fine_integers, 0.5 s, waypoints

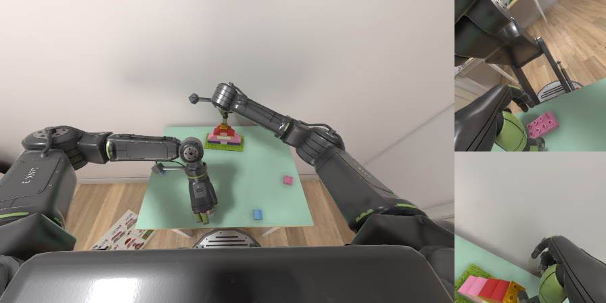R 600 0 888, 9 -2 -100, 99 -11 9, 41, tips 15 9 117, 15 86 118, 6 43 74, -10 40 66, -21 39 59. L 237 85 805, -1 0 -100, 97 24 -1, 54, tips 15 -12 124, 24 -81 125, 6 -81 125, -10 -40 66, -22 -39 59. Base. Head -1 55. Camera 95 0 1346, 57 -1 -82, -2 -100 0
59995,8,88793,22854,20411,810,4064,1457,887,11660,1529,8579,11820,612,4322,7435,-975,4047,6569,-2145,3934,5944,23733,8484,80518,-19378,-24690,102,5359,1467,-1233,12445,2370,-8076,12509,599,-8108,12506,-984,-4015,6595,-2175,-3911,5923,0,0,0,-165,9599

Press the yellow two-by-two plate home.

60515,-100,88211,22658,20254,931,4071,1377,877,11638,1533,8574,11825,614,4323,7446,-977,4051,6585,-2124,3934,5946,23751,8471,80516,-19372,-24682,85,5355,1453,-1244,12445,2368,-8157,12493,596,-8116,12505,-989,-4012,6604,-2110,-3891,5844,-8,-1,0,-188,9582
